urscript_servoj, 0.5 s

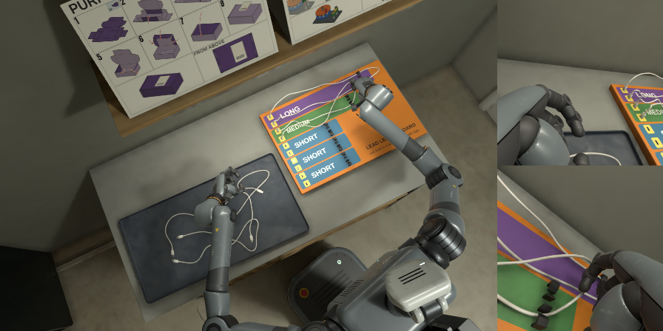R joints 17 51 -9 86 28 -68 34, 611 -520 57, -5 -9 -99, 91 -42 -1, 29, tips 17 15 108, 27 79 109, 6 43 75, -13 41 67. L joints 46 54 -49 96 90 -42 45, 630 70 117, -26 -72 -64, -97 19 17, 9, tips 18 -28 107, 26 -64 109, 6 -44 74, -13 -40 67. Torso joints 649. Base. Camera 286 218 1508, 25 -14 -96, -63 -77 -5
servoj([0.2896, 0.8951, -0.1571, 1.5066, 0.4910, -1.1933, 0.5890]) # right
rq_move(177) # right
set_thumb([0.017, 0.015, 0.108]) # right
set_index([0.027, 0.079, 0.109]) # right
set_middle([0.006, 0.043, 0.075]) # right
set_ring([-0.013, 0.041, 0.067]) # right
servoj([0.7998, 0.9427, -0.8480, 1.6744, 1.5713, -0.7340, 0.7839]) # left
rq_move(232) # left
set_thumb([0.018, -0.028, 0.107]) # left
set_index([0.026, -0.064, 0.109]) # left
set_middle([0.006, -0.044, 0.074]) # left
set_ring([-0.013, -0.040, 0.067]) # left
set_torso([0.649])
set_base([0.000, 0.000, 0.0000])

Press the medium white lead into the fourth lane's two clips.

servoj([0.2962, 0.9068, -0.1457, 1.5224, 0.5030, -1.2175, 0.5857]) # right
set_index([0.027, 0.078, 0.109]) # right
set_thumb([0.018, -0.029, 0.107]) # left
set_ring([-0.013, -0.040, 0.066]) # left
set_base([0.000, 0.000, -0.0003])
